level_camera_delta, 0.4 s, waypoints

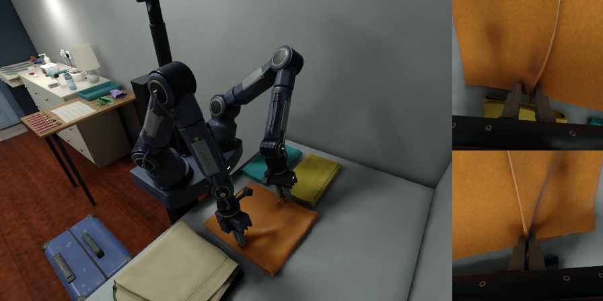R -7 711 481, 20 96 -18, 71 -27 -65, 3. L 175 713 665, 23 96 -14, -72 26 65, 18. Base. Camera 1600, -4 58 81, 100 8 0

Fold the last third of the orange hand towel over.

R484499514500500501534 L483497515501500500517 B501500500
